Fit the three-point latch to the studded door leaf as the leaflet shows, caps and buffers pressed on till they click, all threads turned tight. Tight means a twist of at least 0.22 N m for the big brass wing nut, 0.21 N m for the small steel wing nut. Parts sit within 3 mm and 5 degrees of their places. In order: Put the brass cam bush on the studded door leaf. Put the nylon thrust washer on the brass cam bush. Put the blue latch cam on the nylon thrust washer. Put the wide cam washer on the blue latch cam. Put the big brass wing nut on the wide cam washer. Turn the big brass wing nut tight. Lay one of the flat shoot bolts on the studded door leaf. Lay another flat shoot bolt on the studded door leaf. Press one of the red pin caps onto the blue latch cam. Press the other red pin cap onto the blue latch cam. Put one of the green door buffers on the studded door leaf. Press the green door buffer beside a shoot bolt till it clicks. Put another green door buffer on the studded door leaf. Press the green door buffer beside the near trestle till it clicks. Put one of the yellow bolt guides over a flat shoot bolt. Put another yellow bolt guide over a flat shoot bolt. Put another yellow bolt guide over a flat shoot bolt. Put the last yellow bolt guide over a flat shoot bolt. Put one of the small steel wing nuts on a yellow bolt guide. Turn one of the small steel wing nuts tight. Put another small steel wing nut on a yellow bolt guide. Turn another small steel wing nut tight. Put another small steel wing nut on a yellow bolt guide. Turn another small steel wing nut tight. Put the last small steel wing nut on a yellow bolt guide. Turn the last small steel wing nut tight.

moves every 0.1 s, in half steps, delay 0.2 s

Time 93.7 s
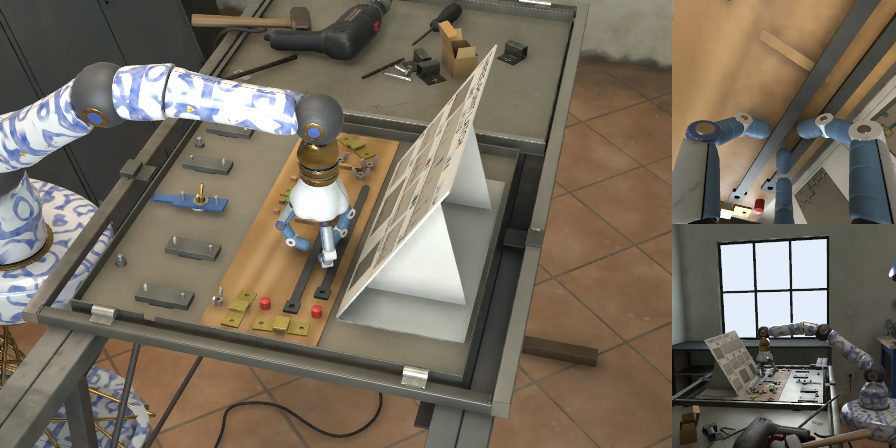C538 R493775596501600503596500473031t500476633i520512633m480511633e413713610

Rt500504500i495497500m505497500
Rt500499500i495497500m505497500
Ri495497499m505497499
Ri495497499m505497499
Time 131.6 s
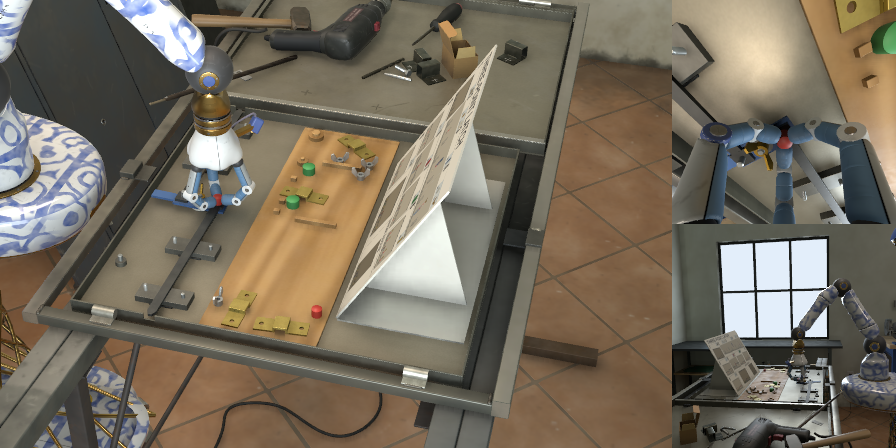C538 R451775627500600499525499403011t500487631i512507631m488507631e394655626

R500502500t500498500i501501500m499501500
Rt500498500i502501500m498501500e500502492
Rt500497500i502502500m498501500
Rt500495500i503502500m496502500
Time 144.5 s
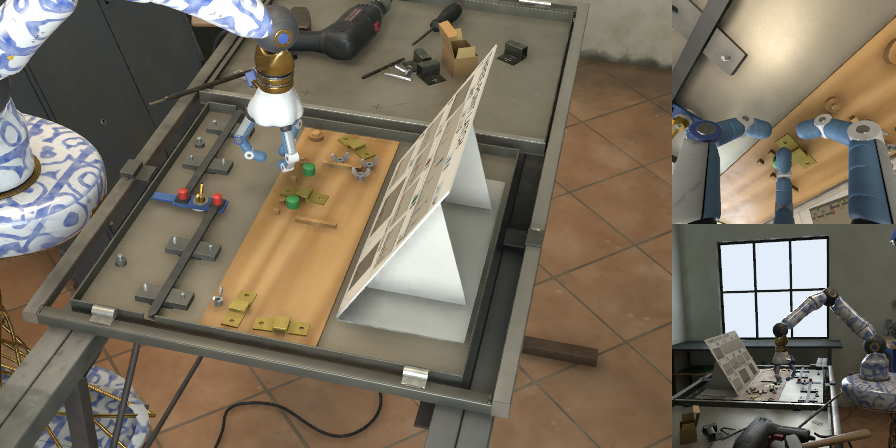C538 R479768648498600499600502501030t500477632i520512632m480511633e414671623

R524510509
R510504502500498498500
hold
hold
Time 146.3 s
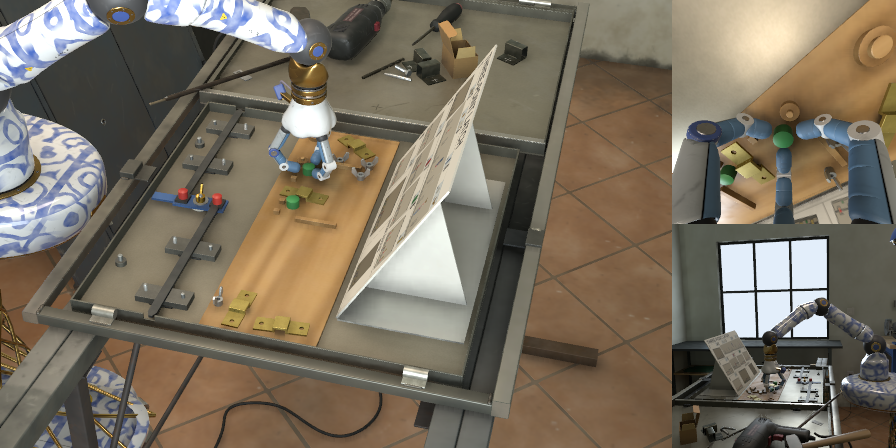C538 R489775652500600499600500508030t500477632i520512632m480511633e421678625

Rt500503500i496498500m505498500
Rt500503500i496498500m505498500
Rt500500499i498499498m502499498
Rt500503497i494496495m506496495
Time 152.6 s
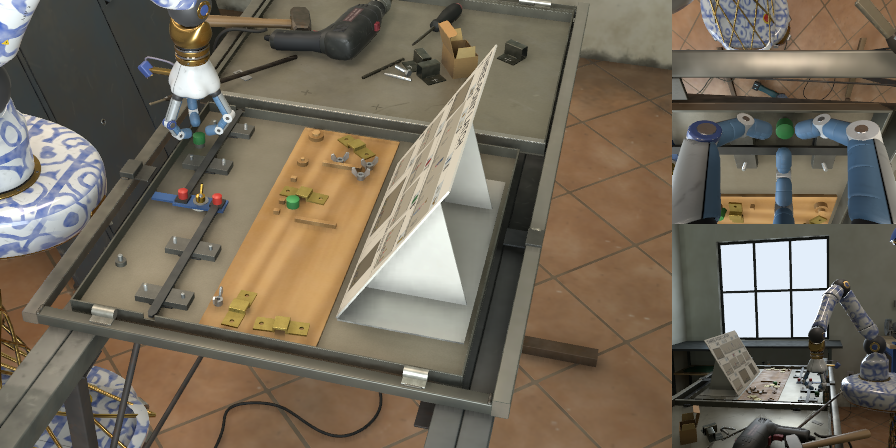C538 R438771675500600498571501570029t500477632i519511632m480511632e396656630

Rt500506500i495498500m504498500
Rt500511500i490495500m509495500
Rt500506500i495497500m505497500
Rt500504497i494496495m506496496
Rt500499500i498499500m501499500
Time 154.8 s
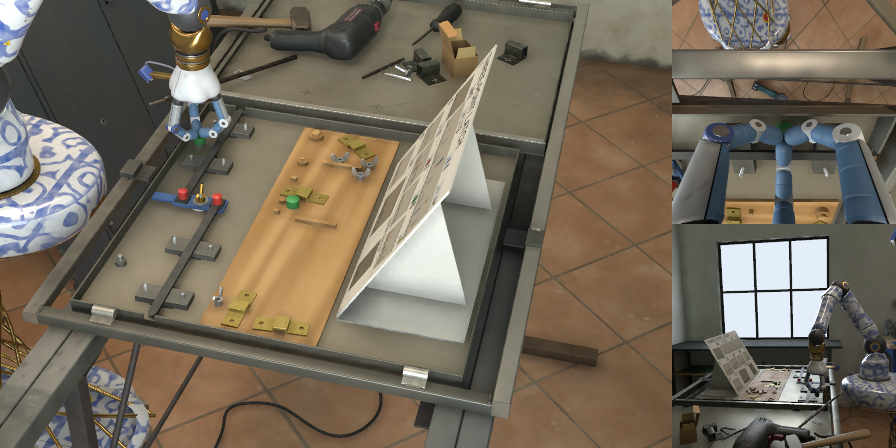C538 R439773675500600498571501570004t500490631i508505631m491505630e398657630

Ri491495495m507496496
R500504498t500504499i493496496m505497497
R500494498t500497501i500500499m498501500
R500486498t500490503i508504502m490506503
R500480500502500500500t500488503i511506503m488507504
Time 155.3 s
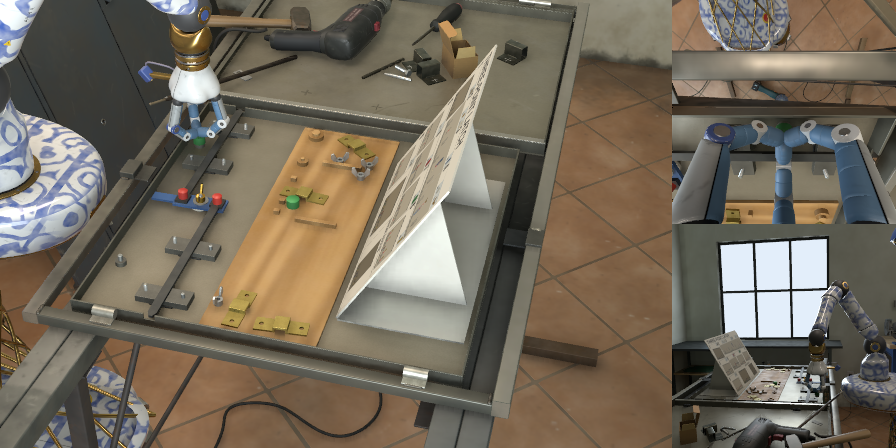C538 R438773675500600498571501570000t500492630i507504630m494503629e398657630

R508476494t500491502m490506503
R519472481500498500500
R532474464500496500500
R548486448500496500500
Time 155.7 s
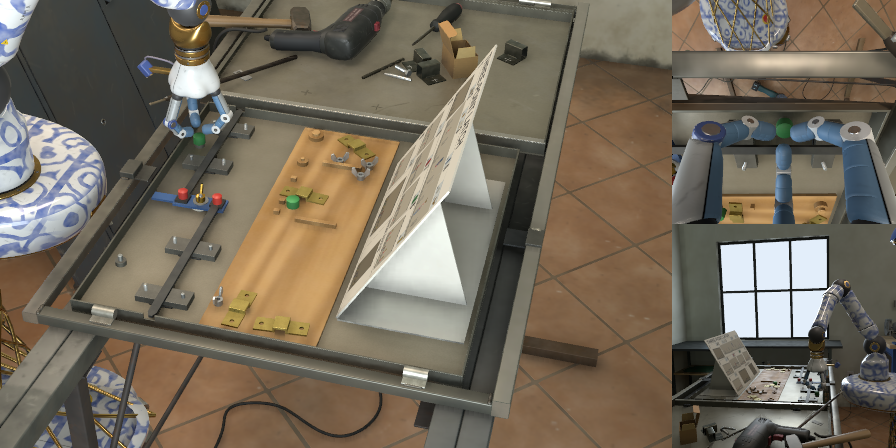C538 R439770674500600499571501570021t500480633i516509632m484509632e395656629

R561496433500494500500
R572500421500492500500e528526453
R578500414500490498500e530532449
R580500412498490498500e530536453
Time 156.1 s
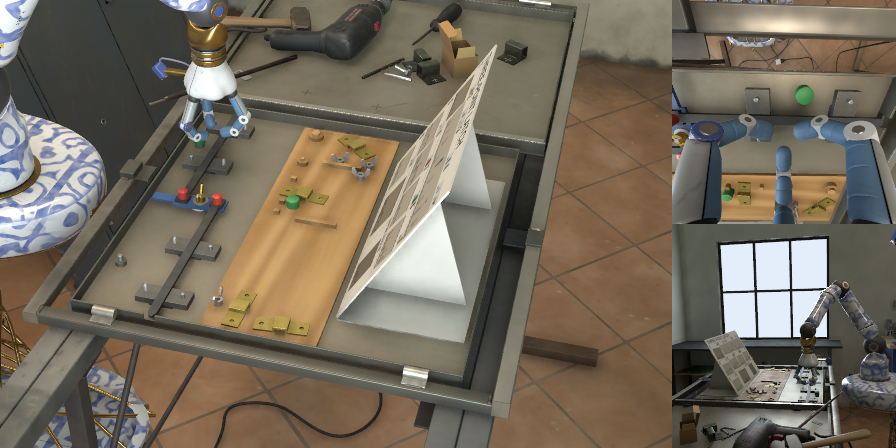C538 R448766664499600499569501573025t500479633i517510633m482510633e396657624

R580500412498492498500
R580500412498492498500
R576504414498492498500
R569514425498492500500
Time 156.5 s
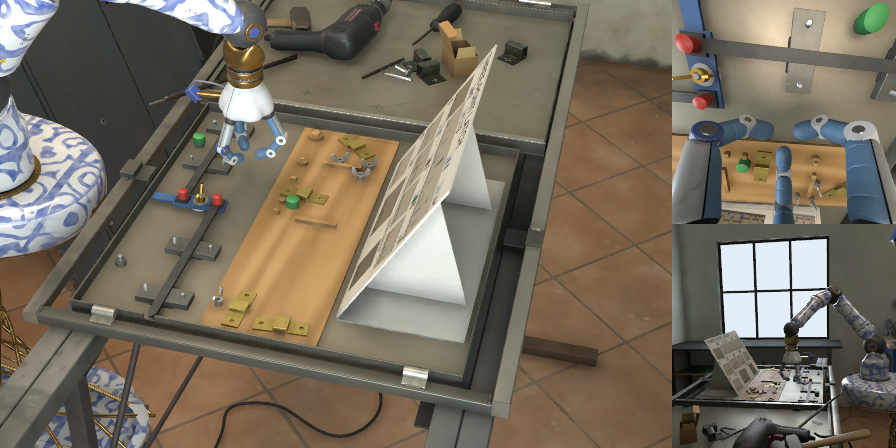C538 R464766647499600499564501577025t500479633i517510633m482510633e402664614

R555520441500494498500
R540520456500496498500
R525512473
R512506489498498498500
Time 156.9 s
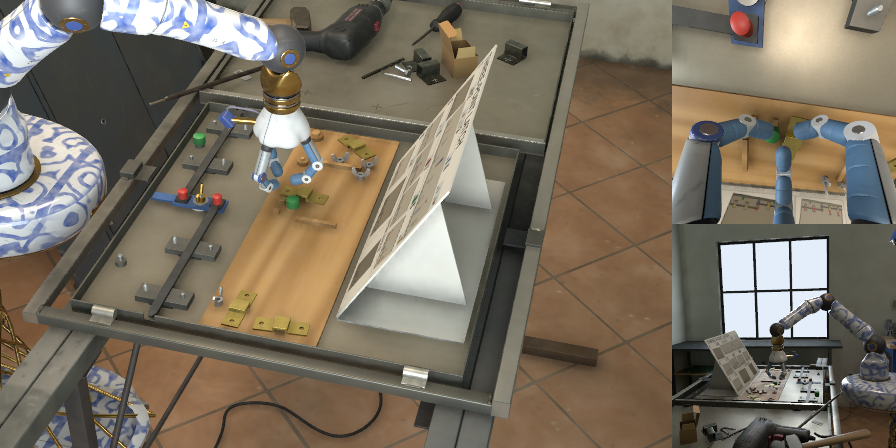C538 R479768631499600500559501580025t500479633i517510633m482510633e409674607

R504502498
hold
hold
hold
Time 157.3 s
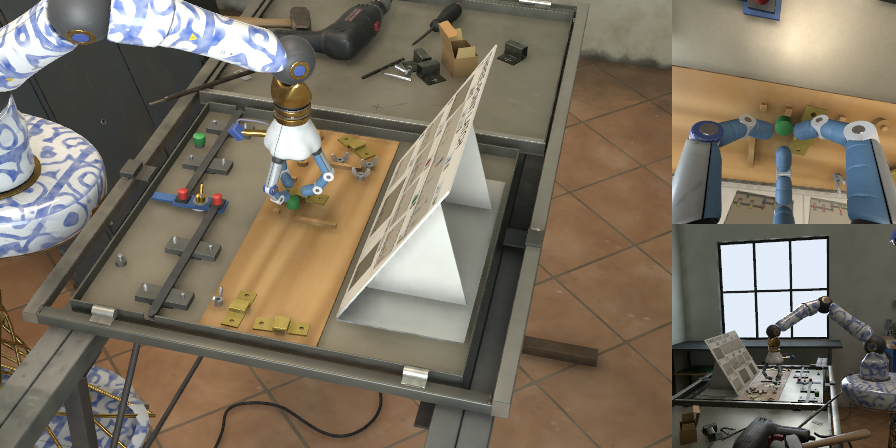C538 R482770628500600499558501581025t500479633i517510633m482510633e411676606

R500506502
R500512502498500500500
R498518500
R498520500
R498518500
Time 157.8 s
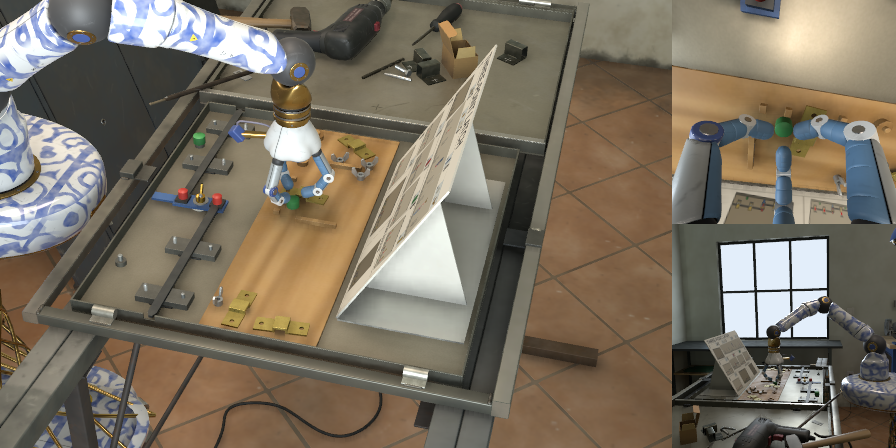C538 R482771628500600498558501581025t500479633i517510633m482510633e411676606

R500514500
hold
hold
hold
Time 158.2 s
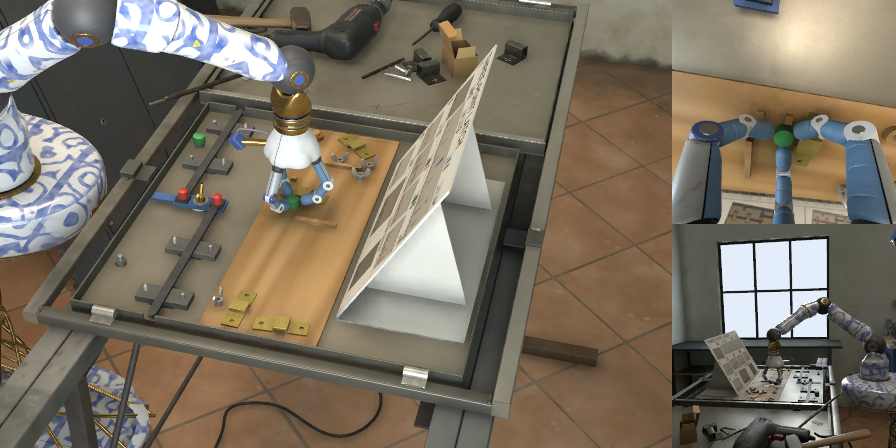C538 R482775628500600498558502581025t500479633i517510633m482510633e412678606

Rt500506500i496498500m505498500
hold
Rt500505500i496497500m504498500
Rt500500499i498499499m502499499
Rt500503496i494496495m506496495
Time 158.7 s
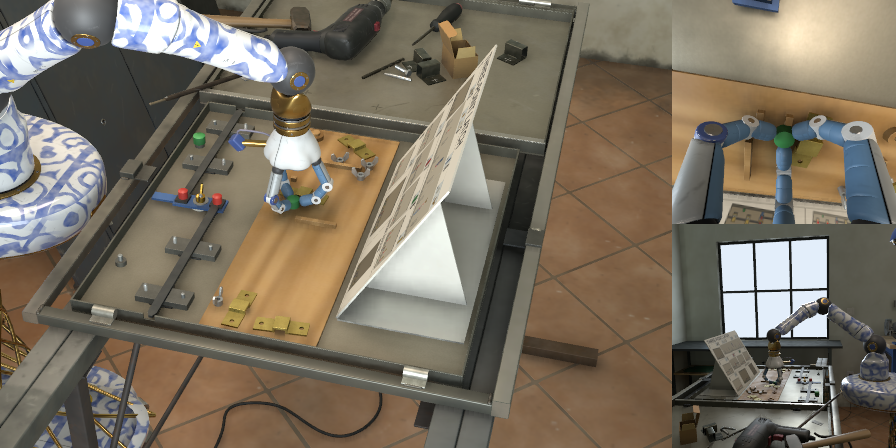C538 R482775628500600498558502581019t500483633i516509633m484509633e412678606

Rt500507495i490494492m510494492
Rt500508495i489494492m511493492
hold
hold
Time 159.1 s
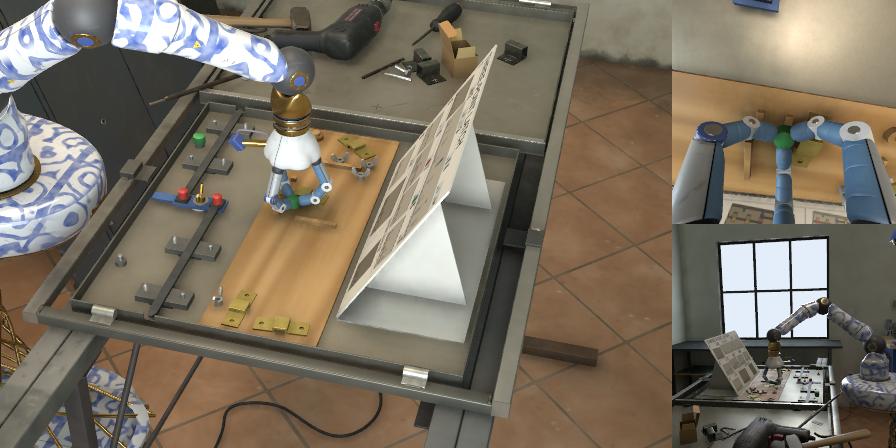C538 R482775628500600498558502581017t500483632i514508632m485508632e412678606

R500494500i490495494
R500486500
R500476500500502500500
R498468498500504500500e488490497
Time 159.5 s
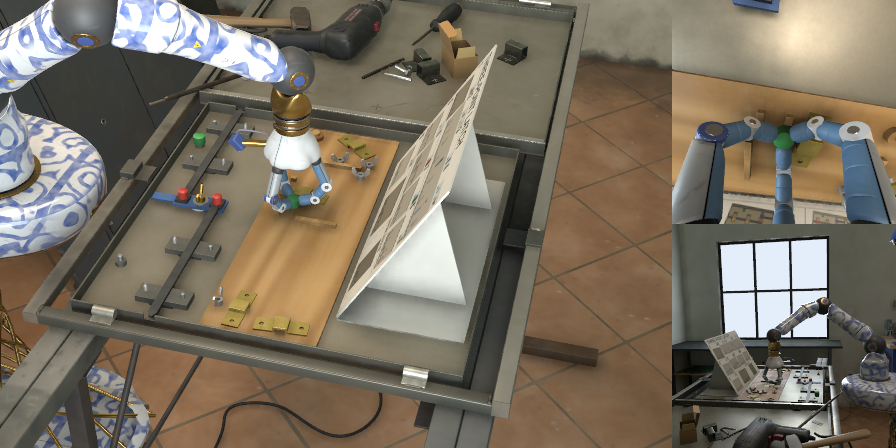C538 R482775628500600498558502581016t500484632i514508631m485508632e412678606

R482464491500506500500
R463464480500508500500
R438476465502508500500
R418490452502506500500
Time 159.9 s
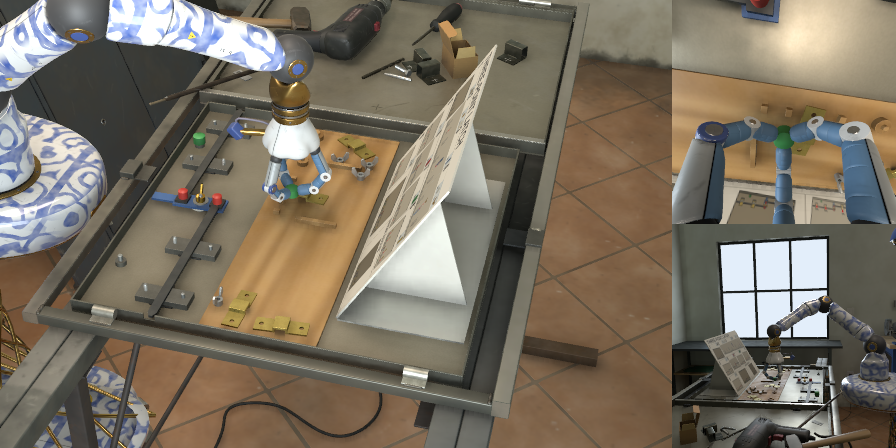C538 R481769627500600498560502580016t500484632i514508631m485508632e409675606

R395498441500506500500
R383498433500506502500
R377498431500506502500
R375498428500506502500e398456505
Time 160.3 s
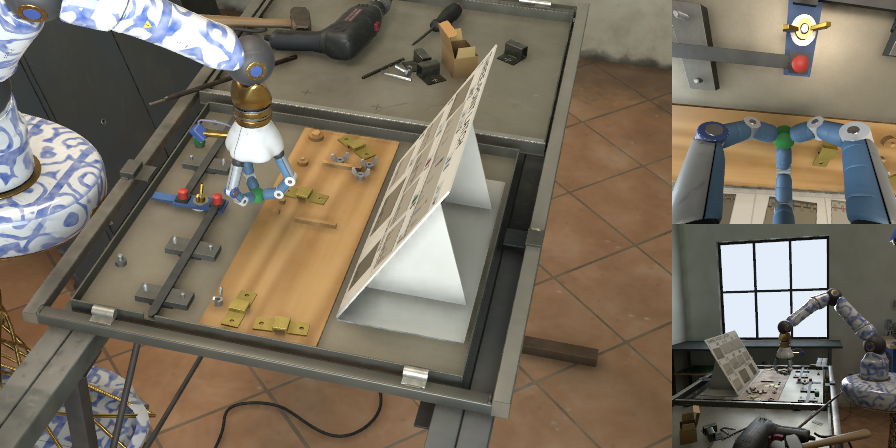C538 R465766618501600498564501577016t500484631i514508631m485508632e394665603

R375498430500506502500
R377500429502506502500
R389510435500506502500
R403520444500506502500
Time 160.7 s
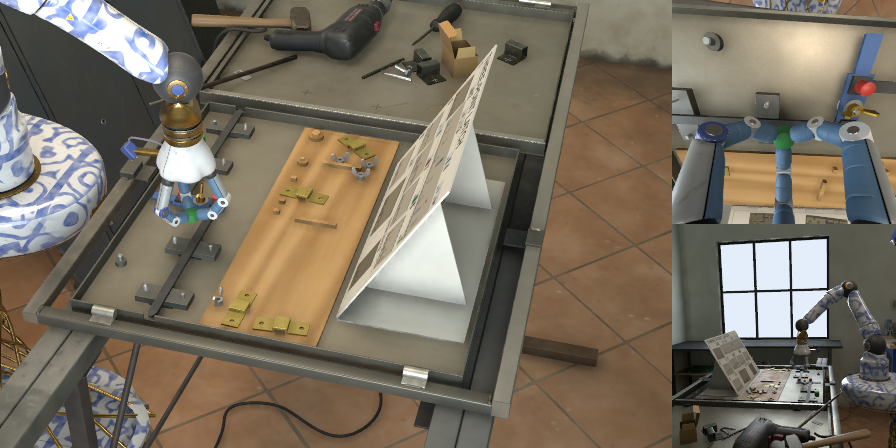C538 R439766603501600498568501574016t500484632i514508631m485508632e373655605

R426522457500504502500
R449516470
R473508485
hold
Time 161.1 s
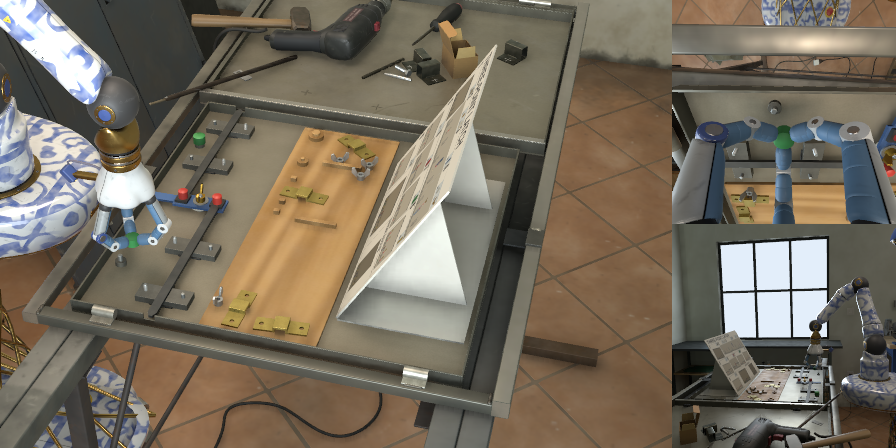C538 R419769592500600499570500571016t500484632i514508631m485508632e361651608

R498500500
hold
hold
hold
R500502500500502500500
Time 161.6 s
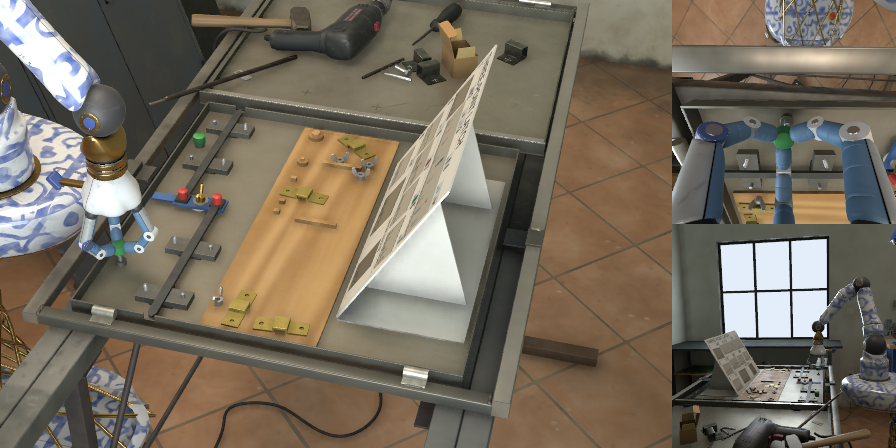C538 R415770590500600499570501571016t500484632i514508631m485508632e360651609

R498506502
R498508504
R498508504
R498506504
R498506502
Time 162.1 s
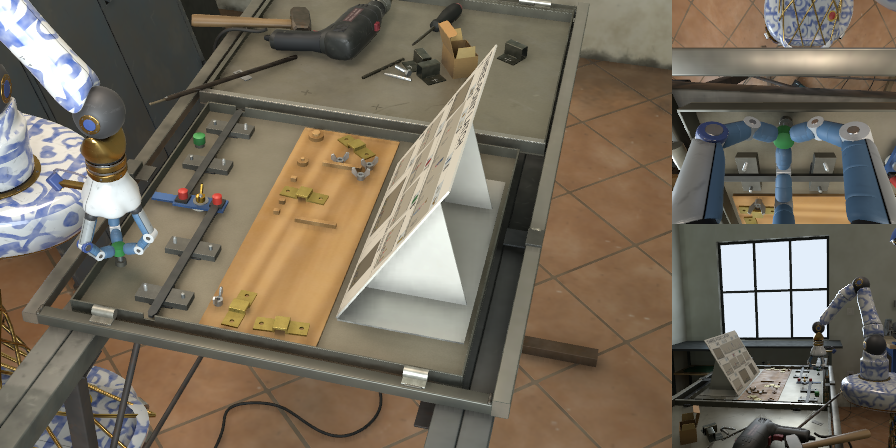C538 R415772591499600499571501570016t500484632i514508631m485508632e360651608

R500506500
R500506500
R500506500
R500508500
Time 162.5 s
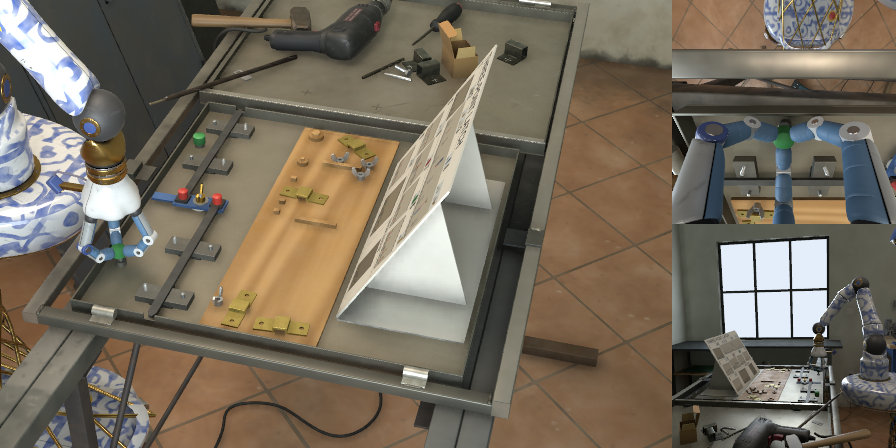C538 R414773591500600499571501570016t500484632i514508631m485508632e361652607

R500508500
R500508500
hold
R500502500
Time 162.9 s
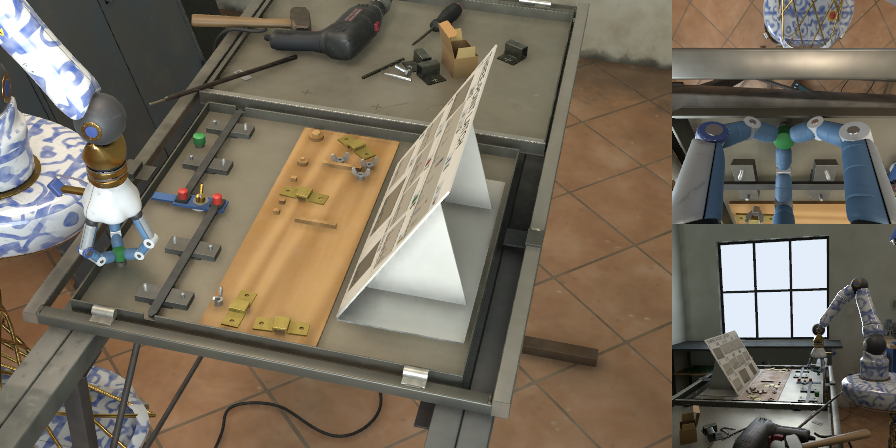C538 R415775591500600499571501570016t500484631i514508631m485508632e361652606

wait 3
Rt500504498i495497497m506497496
Rt500500499i499500500m501500500
Rt500499500i501500500m499500500
Rt500498500i501501500m499501500
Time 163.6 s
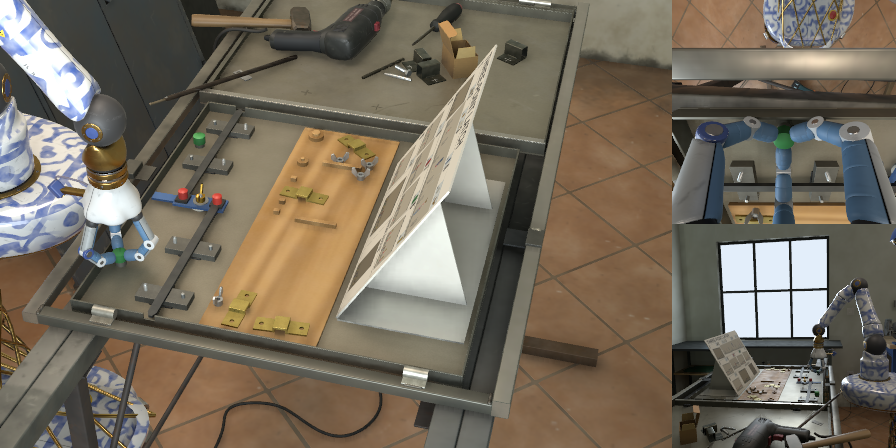C538 R415775591500600499571501570016t500484632i514508631m485508632e362653606

Rt500498500i501501500m498501500
Rt500497500i502501500m498501500
Rt500497499i503502499m497501499
Rt500497500m498501500
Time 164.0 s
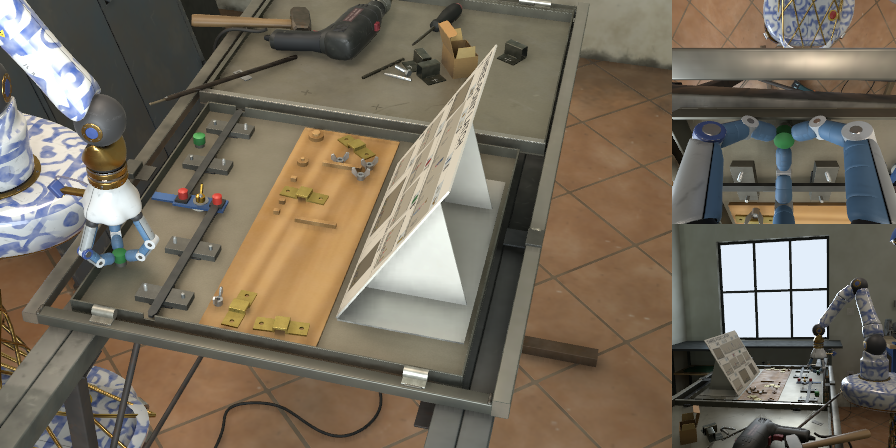C538 R415775591500600499571501570021t500482632i516509632m483509632e362653606

Ri502501500
Rt500499501i502501501
R500496500t500499501m499501500
R500488500
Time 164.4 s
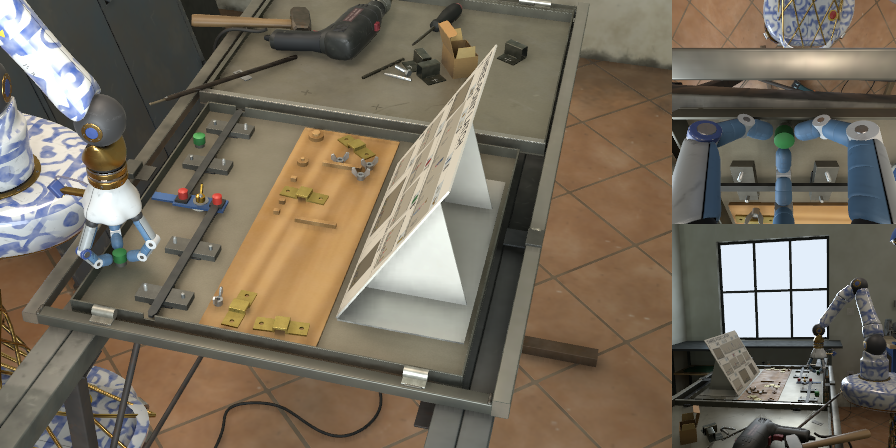C538 R415775591500600499571501570027t500478632i519511632m481510632e362653606

R500482500
R500480500500500502500
R500484500
hold
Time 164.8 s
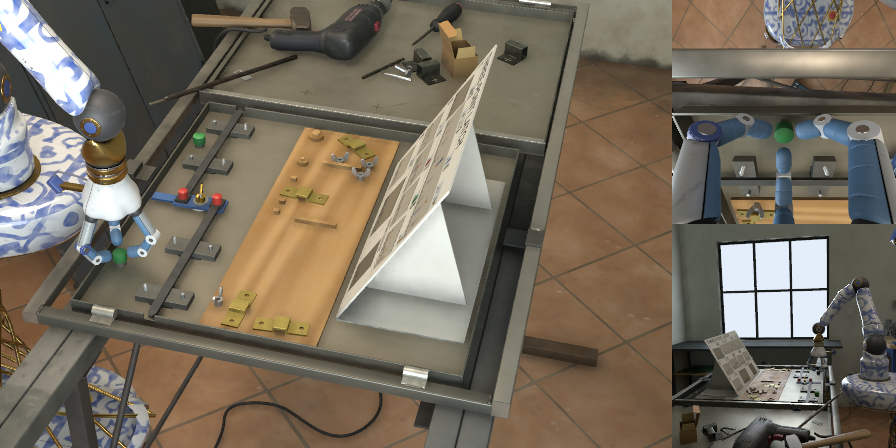C538 R414772591499600499571502570029t500477632i520511632m480511632e361651608

hold
hold
Rt500506500i496497500m504498500
Rt500512500i491495500m509495500
Ri490494500m510494500
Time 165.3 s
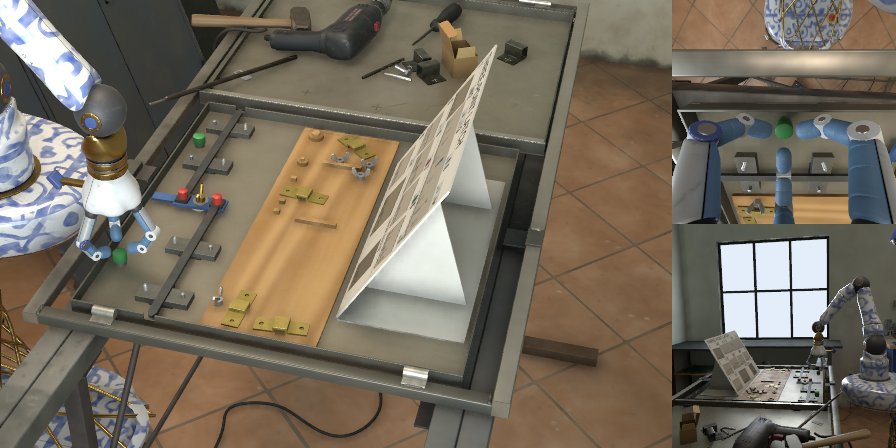C538 R415771591499600499571502570029t500477633i520511632m480511632e361651609

Rt500503498i494497497m506497497
Rt500499500i499500500m501500500
Rt500500499i498499499m502499499
Rt500509495i489493493m511494493
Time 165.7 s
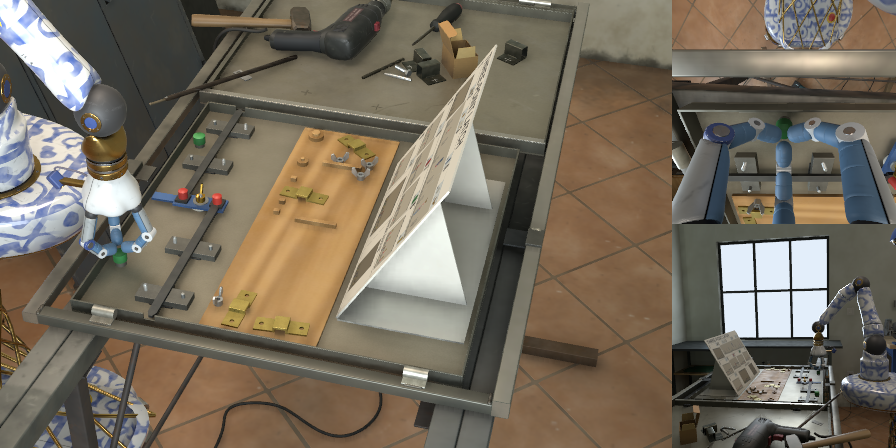C538 R415771591499600499571502570008t500488632i511506632m489506632e361651609

Rt500501501i500499501m500500501
Rt500502500i497498499m503498499
Rt500503499i495497497m505497498
R500502500t500499501i502501502m498501502
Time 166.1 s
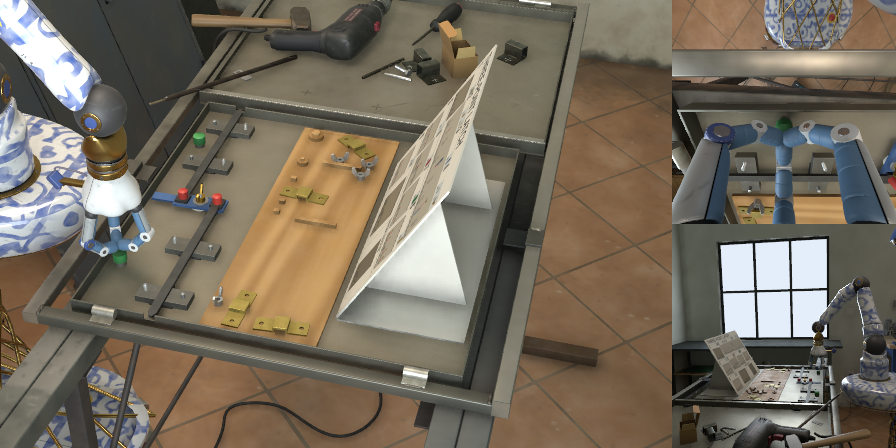C538 R415771591499600499571502570002t500490631i507504630m492504630e361651609

R500506500
R500510500m498502502
R500512500
R500512500
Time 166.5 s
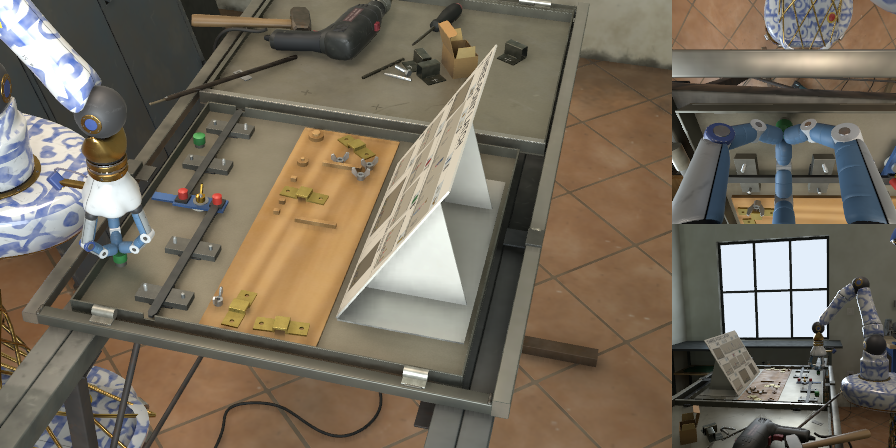C538 R415772591499600499571502570004t500490632i509504632m491505632e361651608

R498514500t500500501i500501501
R498516500
Rt500500501i498500500m502499500
Rt500503499i494497497m505497497
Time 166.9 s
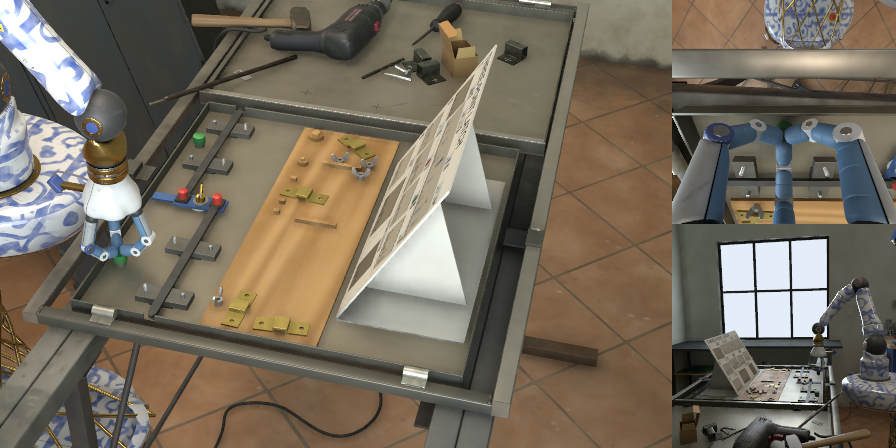C538 R415773591499600499571502570004t500490631i509505631m491505631e361652607

Rt500506497i490495494m510494494
Rt500507495i489494492m512493492
Rt500506497i491496494m509494494
Rt500505498i492497495m508495495
R500502500t500503499i494498497m506497497
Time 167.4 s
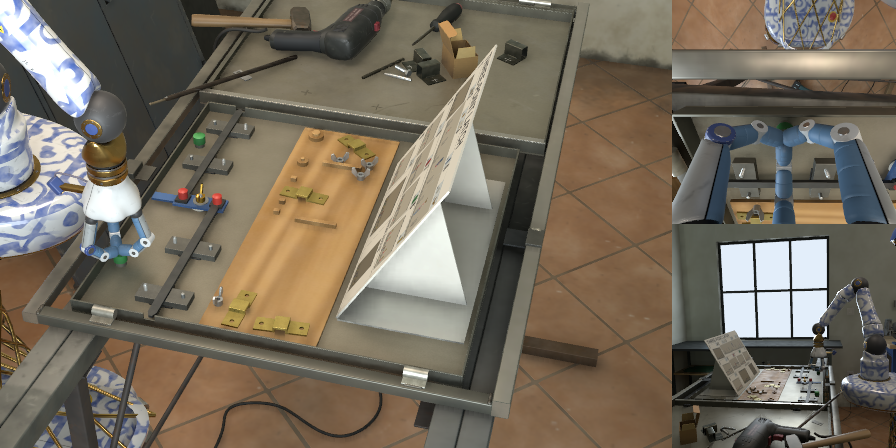C538 R414774591499600499571502570000t500492629i507502629m493504629e362652607

R500492500t500495501i502503500m498501500
R500484500t500486504i511508503m489507503
R500480500t500484503i514510503m485509503
R508478508500496500500i512508503
R521472519500492500500
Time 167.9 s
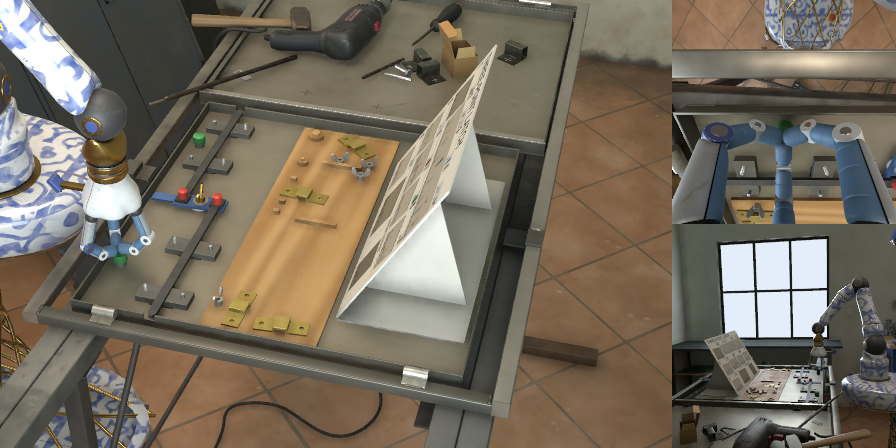C538 R414772591499600499571502570014t500483632i512507630m488507630e361651609

R540476534500484500500e508500502
R558488549502478500500
R577498565502470500500
R590502578502466500500
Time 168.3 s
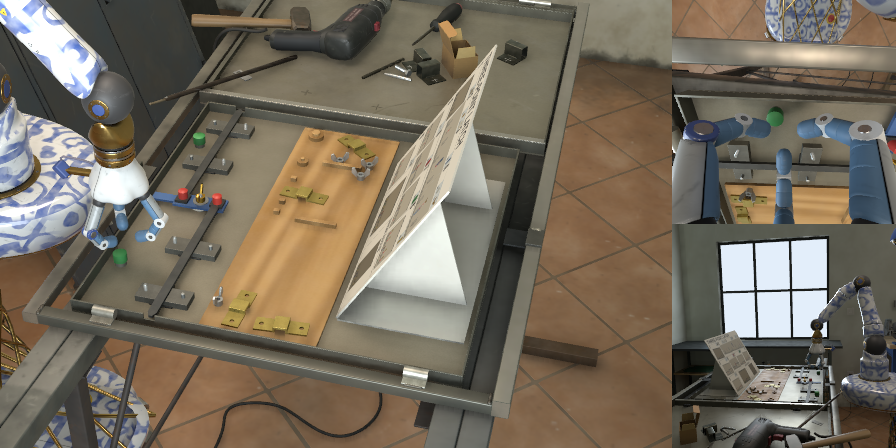C538 R419767595499600498567502574033t500475633i521512632m479513632e361650611

R596502584500462500500
R596504584500462500500
R598502586502462500500
R598502586502462500500
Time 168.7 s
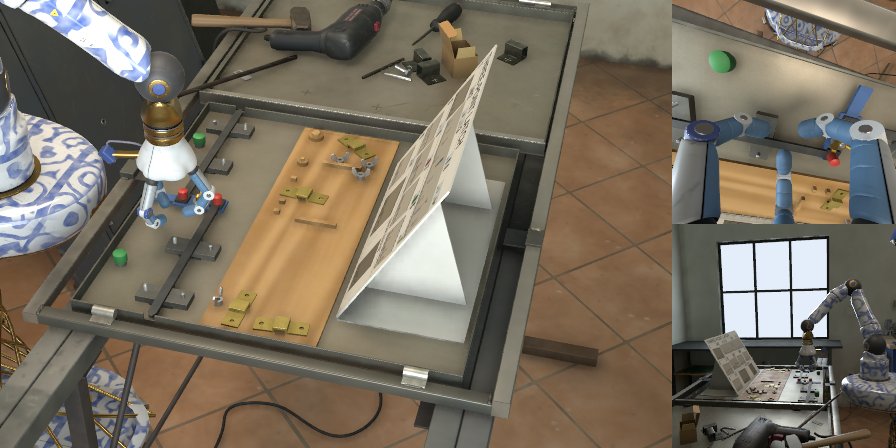C538 R436767610498600499547502588034t500475633i522513632m478513632e373655605

R598502586502462498500e592550494
R598502586502462498500e592554504
R598502586500462498500e593556516
R598502586500462498500
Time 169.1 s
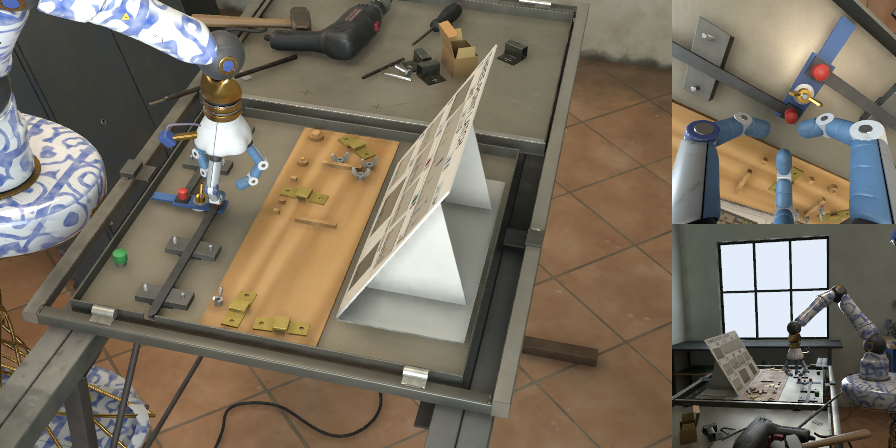C538 R457767627498600499521502598034t500475633i522513632m478513632e393664603

R598502586502462498500
R598502584502462498500
R598502584500462498500
R598502584500462498500
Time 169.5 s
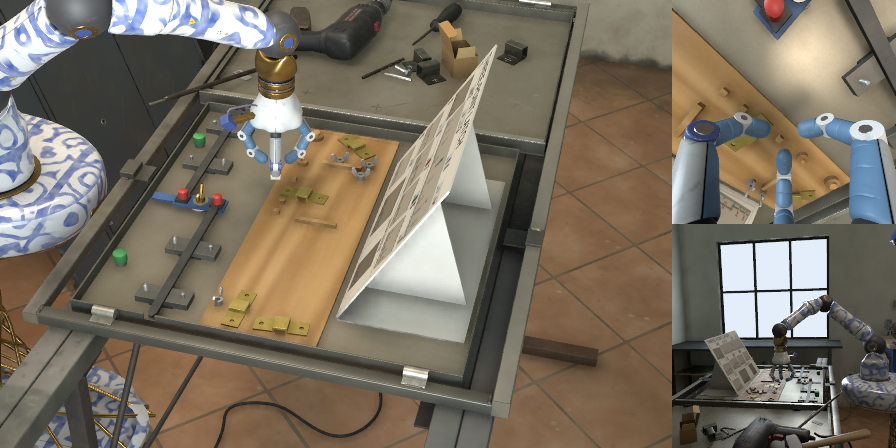C538 R480768648497600499491501600034t500475633i522513632m478513632e417680611

R594502578502462496500
R585502570502460496500
R569506557500462496500
R550516542500468496500
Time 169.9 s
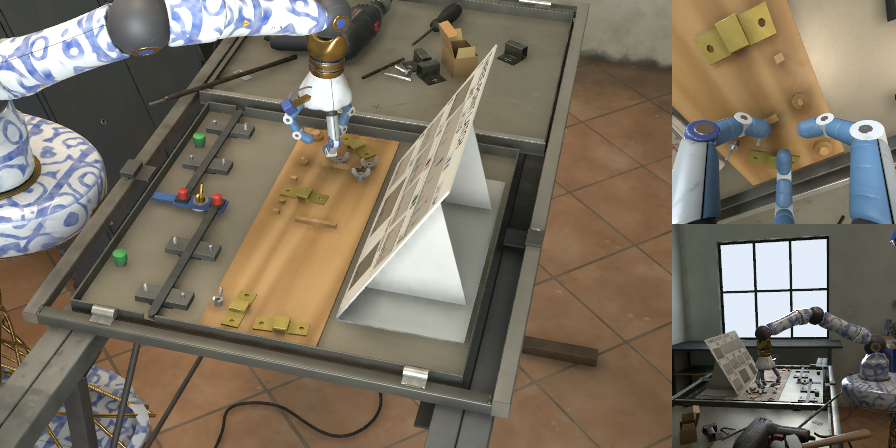C538 R497768663497600499467500594034t500475633i522513632m478513632e429691624

R531520523500474496500
R516518505500480498500
R506512500500488498500
hold
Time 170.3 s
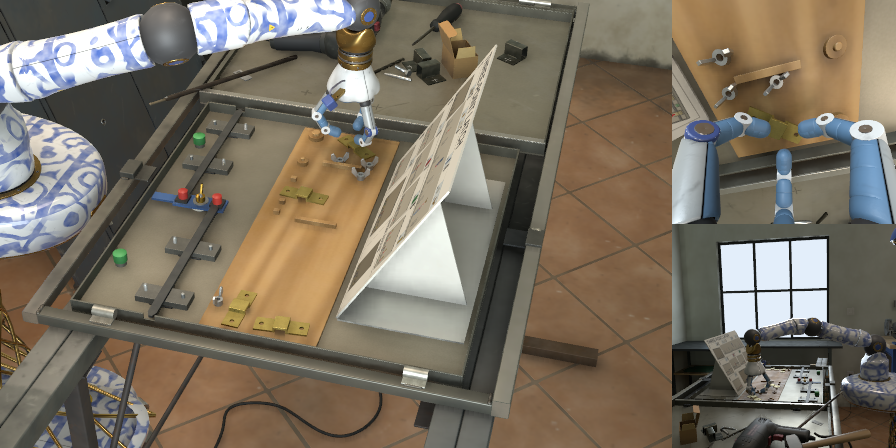C538 R508771673498600499446500584034t500475633i522513632m478513632e436703639

R500500498
hold
hold
hold
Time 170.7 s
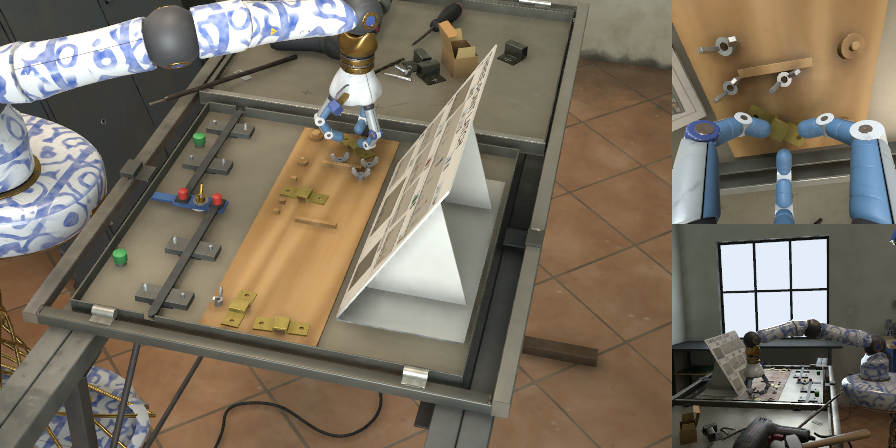C538 R509772673499600499441500581034t500475633i522513632m478513632e436705639

R502500498502500498500
R504500498
R502502496500500498500
R502506498
R502508498500500498500
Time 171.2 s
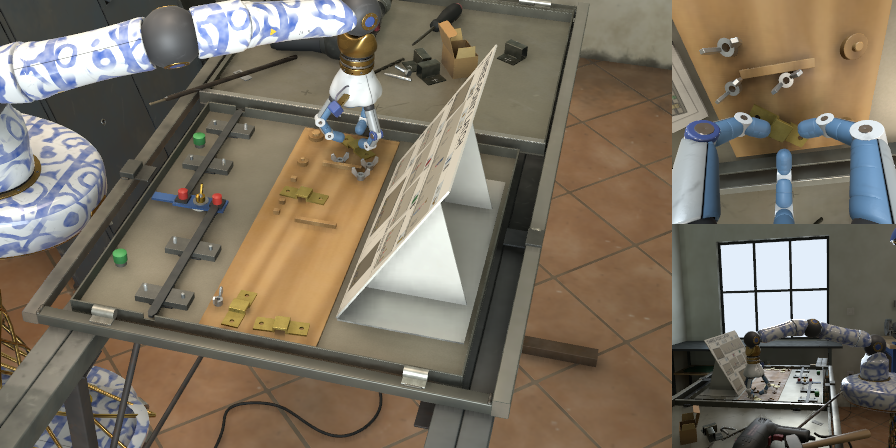C538 R509772672500600499441500581034t500475633i522513632m478513632e436704638

R500510500
R500510500
R500506500
R500504500
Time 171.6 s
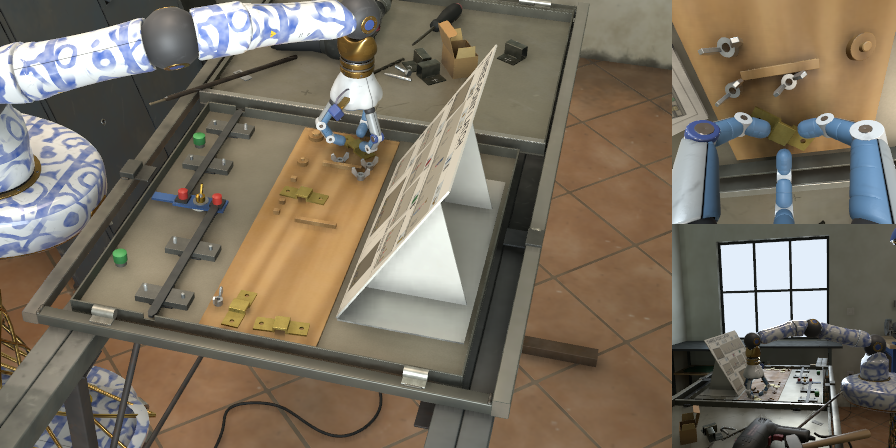C538 R509774672501600499441501581034t500475633i522513632m478513632e436704637

hold
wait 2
Rt500506500i496497500m504498500
hold
Rt500505500i496497500m504498500
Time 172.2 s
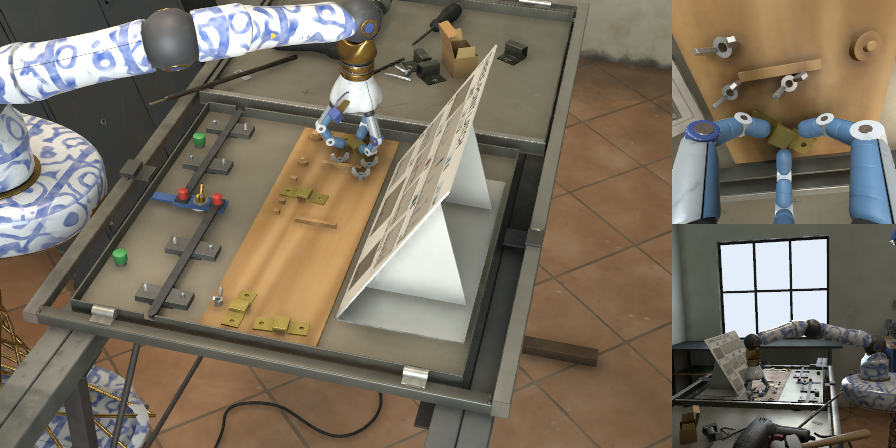C538 R509775672501600499441501581034t500475633i522513632m478513632e436705637

Rt500499500i496498500m500499500
Rt500500499i498499499m502498499
Rt500502498i496498497m505497497
Rt500504498i496498497
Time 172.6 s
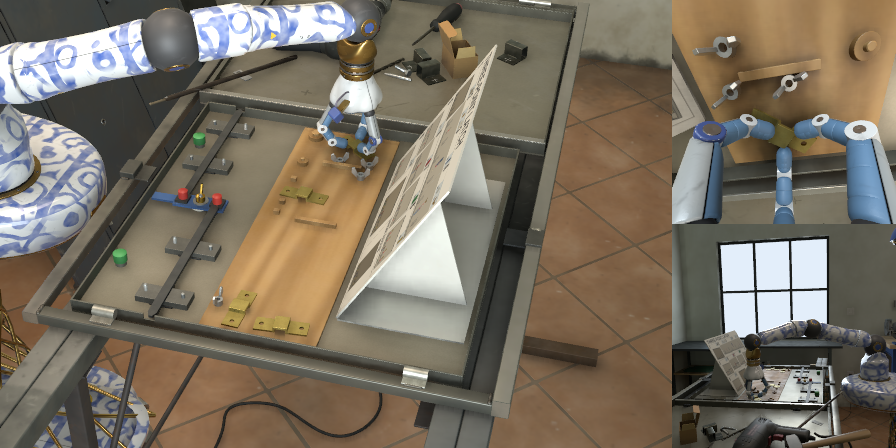C538 R509775672501600499441501581026t500479633i518510633m480511633e436705637

Rt500503498
Rt500502499i497499499m504498498
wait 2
R500494500
R500486500
R500476500i497498498
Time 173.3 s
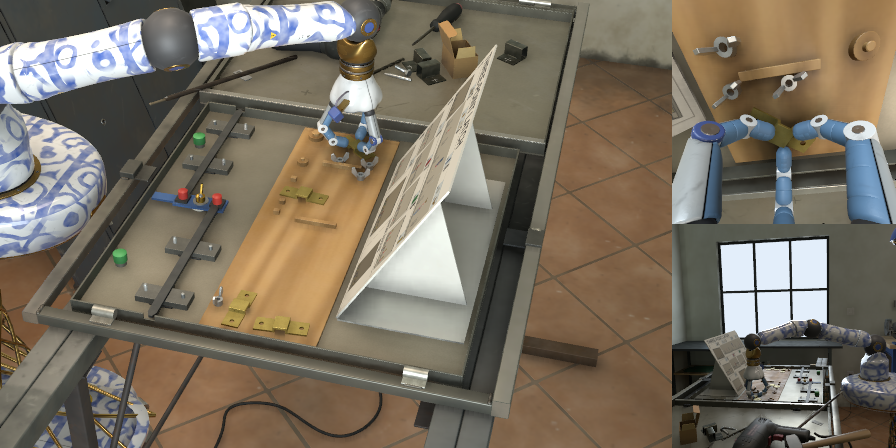C538 R509775672501600499441501581024t500480632i517510632m482510632e436705637

R498468500500504500500t500502499m504498498
R486462503500516500500t500503498i496497497m505497497
R474462507500532500500t500504498i495497497e487466481
R456474512500554500500
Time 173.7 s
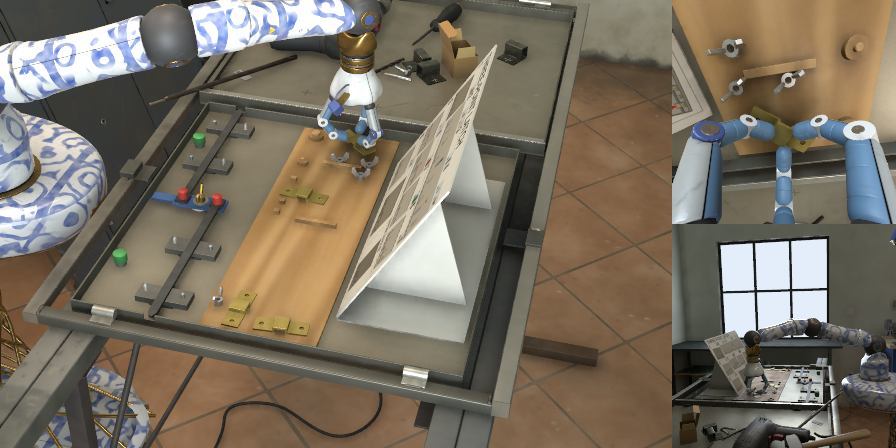C538 R509771672501600499442501581024t500480632i517510632m482510632e436703638

R441490517500574500500
R425498519500592500500
R415498522502604502500i495496496
R413500522502610502500
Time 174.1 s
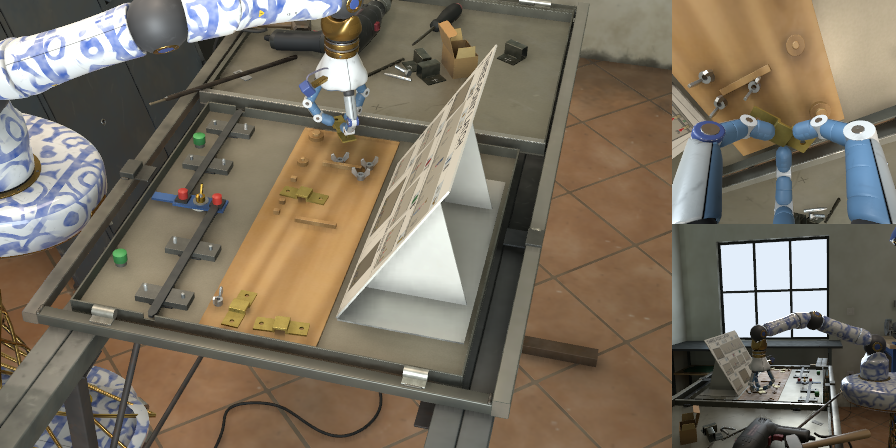C538 R499766675502600498482502598024t500480632i517509632m482510632e429689632

R411500524502612502500e454434504
R411500524502612502500e453436512
R411498524502610502500e449438520
R411498524500610502500e447440528
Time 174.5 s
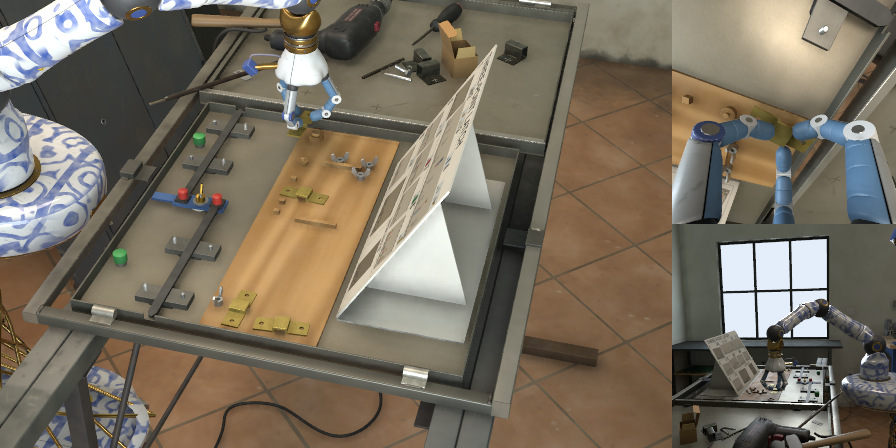C538 R483766679502600498549501587024t500480632i517509632m482510632e422678632

R413500524500608502500e447446532
R421502520502600502500e451454530
R433504517502588502500e457464528
R449508514500566502500e469476523
